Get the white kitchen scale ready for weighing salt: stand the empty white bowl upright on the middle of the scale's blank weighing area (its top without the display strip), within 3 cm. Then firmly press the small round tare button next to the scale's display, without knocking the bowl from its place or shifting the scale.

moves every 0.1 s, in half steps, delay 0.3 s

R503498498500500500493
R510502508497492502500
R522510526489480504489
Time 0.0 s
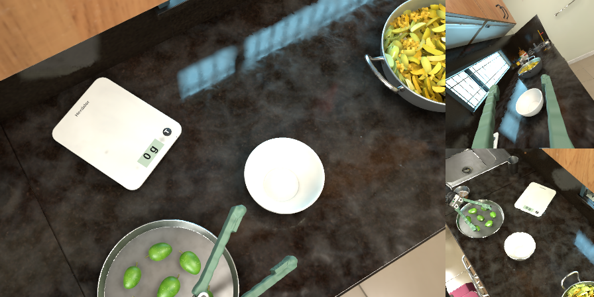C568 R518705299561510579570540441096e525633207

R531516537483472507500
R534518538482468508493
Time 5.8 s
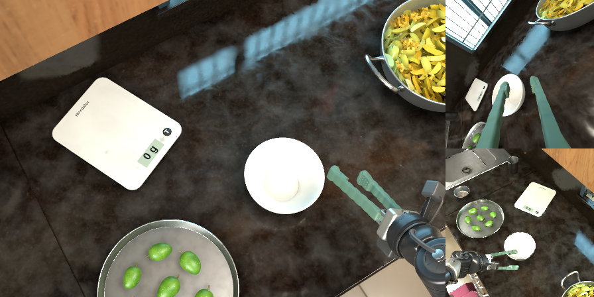C568 R555730330467561572590544503048e639637242

R502496496
R504494495
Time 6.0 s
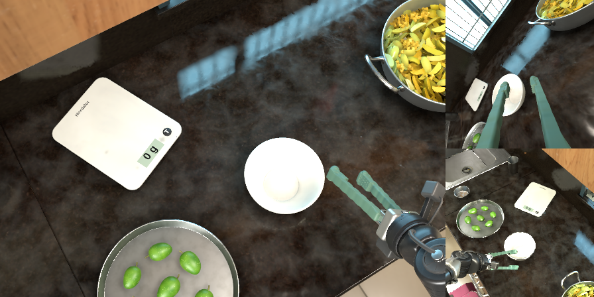C568 R555730330467561572590544503048e639637242

R506494494
hold
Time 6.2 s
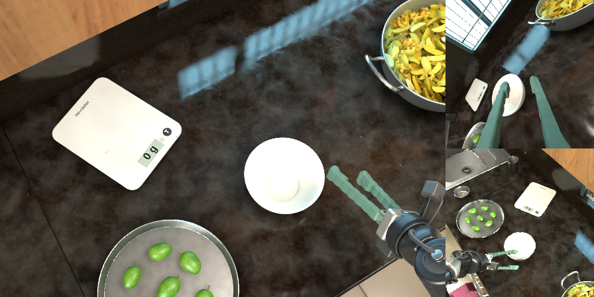C568 R555730330468561573590544503048e639637242

hold
hold
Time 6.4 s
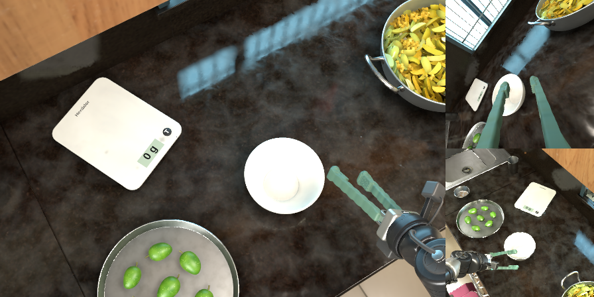C568 R555729330468561573590544503048e638636242

R490522506
R479548515
R474560520
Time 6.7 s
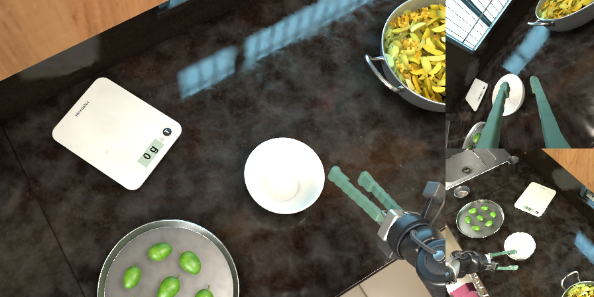C568 R555729330468561573590544503048e639636241

R475554517
R476548514
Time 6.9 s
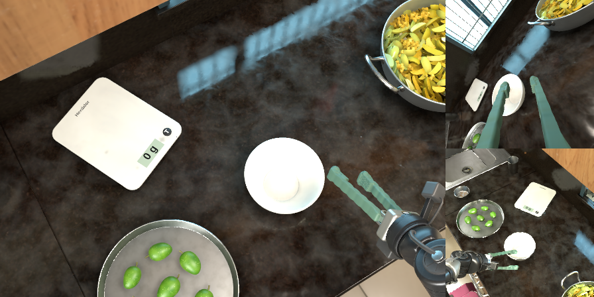C568 R555729330468561573590544503048e639638245

R480542517
R481538516
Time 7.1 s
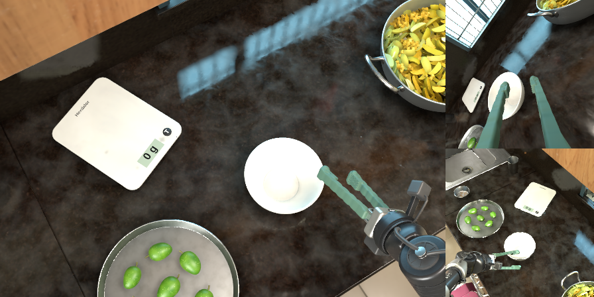C568 R551738333467561572589545503048e640645255

R486530511
R492516507
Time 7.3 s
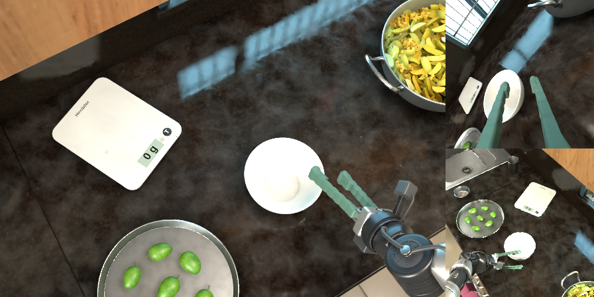C568 R548743335467561572589545503048e639651263

R500504500
R502498496
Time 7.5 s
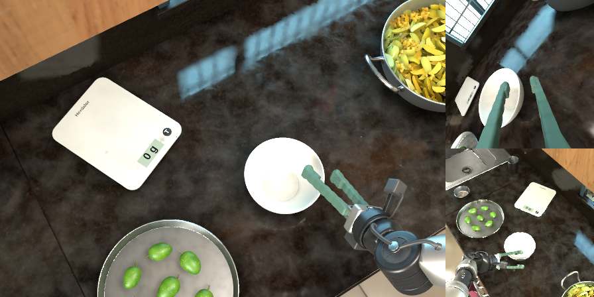C568 R546748337467561572590544503048e638655269

R502498496500500500460
R502498499500500500460
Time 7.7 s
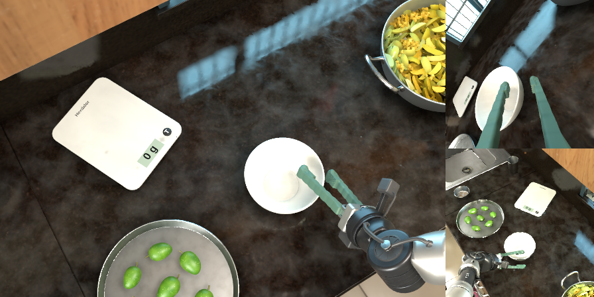C568 R545750338467561572590544503048e637658272

R502496499500500500460
R501496497500500500476
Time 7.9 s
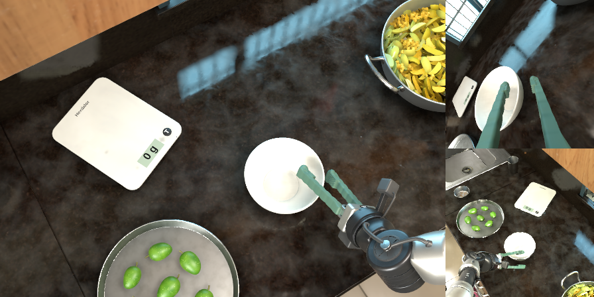C568 R545750338468561573590544503048e637658272

R501496497
hold
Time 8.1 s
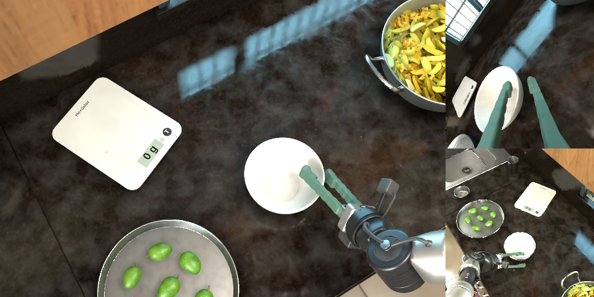C568 R545751338468561572590544503024e637658272

hold
hold
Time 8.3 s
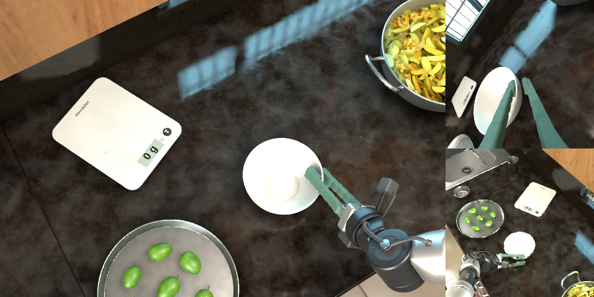C568 R545751338468561572590544503011e636658272

R497464499
R488432503
R468426509499498503500
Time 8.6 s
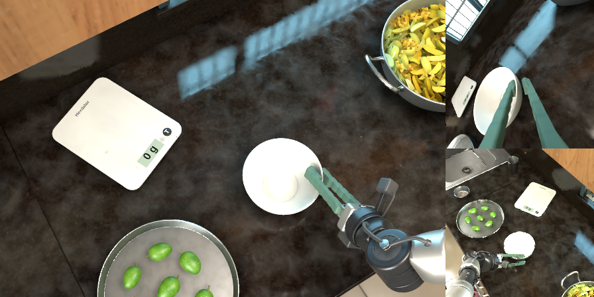C568 R545751338468561572590544503011e636657272

R447440517
R424462529502494503500
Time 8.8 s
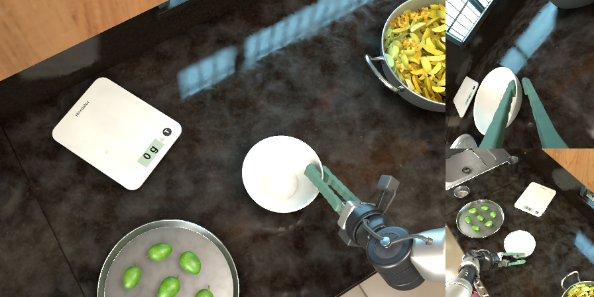C568 R544746339468561572590544503011e635655270

R404478531502492503500
R403490532502492503500e420536577
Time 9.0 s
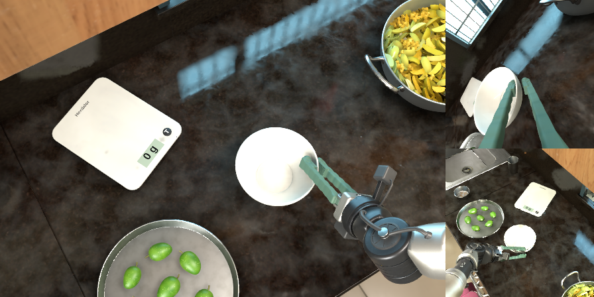C568 R540739340467562572590544503011e631647266

R401496533501490502500e419542576
R401498533501490502500e416544570
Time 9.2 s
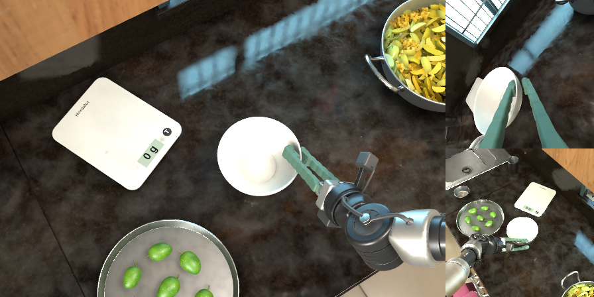C568 R533736343466561571590544505011e624644267

R401496533499492503500e413544565
R401496533499492503500
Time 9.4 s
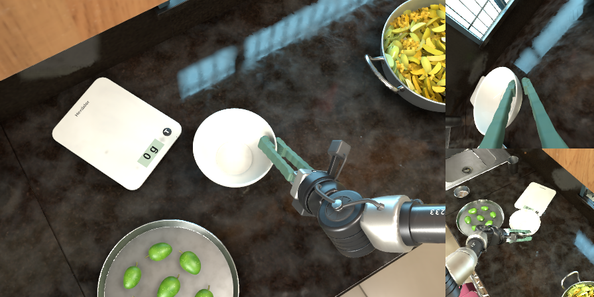C568 R519735348463561570589544508011e617645273

R403498532501490502500
R400498531502490503500
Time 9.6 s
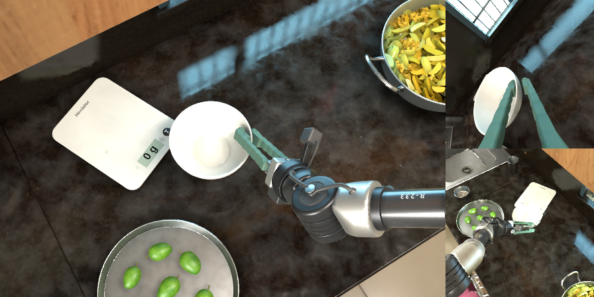C568 R508735353461561569589544511011e609648278

R398498532500490504500e406558546
R401500533501492502500e404562542
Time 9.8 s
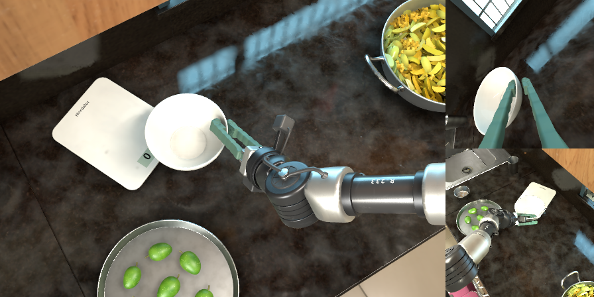C568 R497735357459561567589544514011e601650283

R403500532501492502500e403568541
R409506530501492502500e407572536
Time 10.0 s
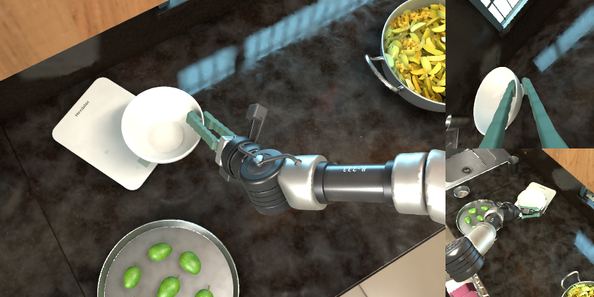C568 R486735361456561566588544517011e592653286

R418518527499492503500e411578534
R443532517e429576530
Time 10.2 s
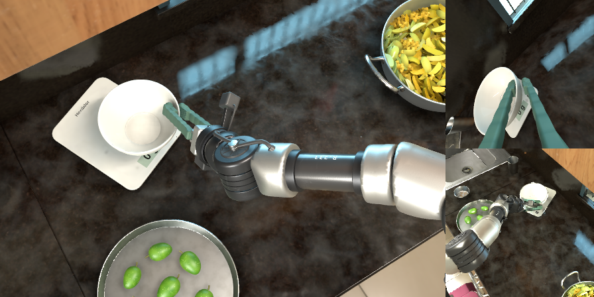C568 R475735365455561565588544520011e584657289

R467538508e448568526
R491528501e466554520
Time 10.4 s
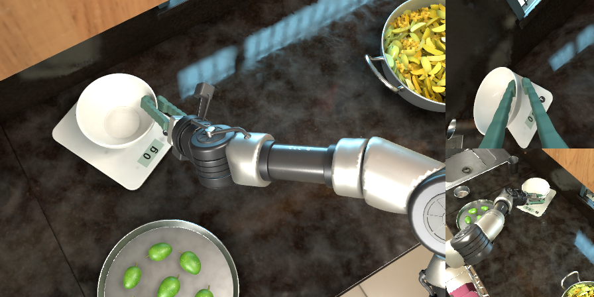C568 R467736368453561564587544522011e575661292

hold
R504500495
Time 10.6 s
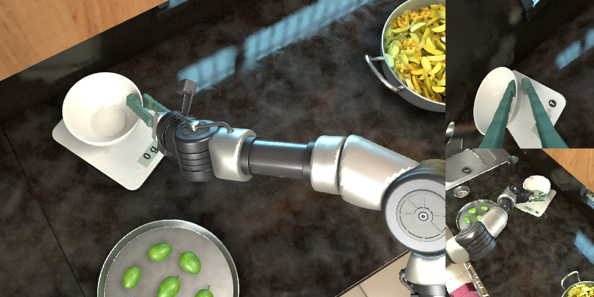C568 R458740371452561562586545523011e569666294

hold
R504500495
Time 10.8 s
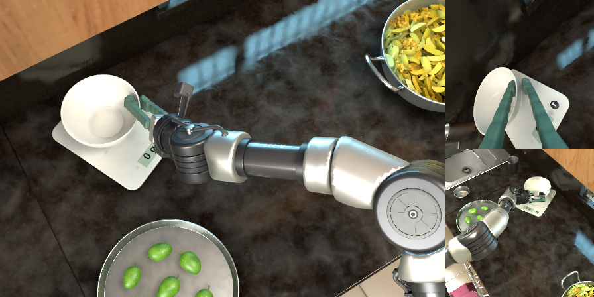C568 R457743372452561563586545523011e567669295

R504506495
R504514495
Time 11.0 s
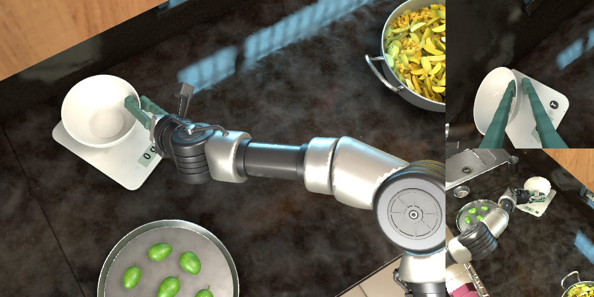C568 R458743372452561563586545523011e567670295

R502516496
R502510496
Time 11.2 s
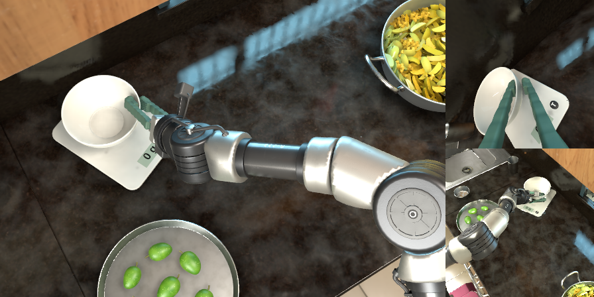C568 R458743372452561563586544523011e567670295

R504502495
hold
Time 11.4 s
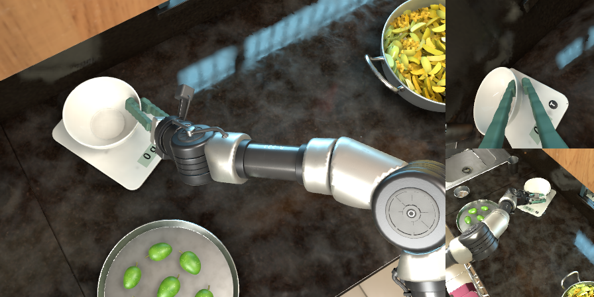C568 R458746372452561563586545523011e567671296

hold
R504502495500500500538
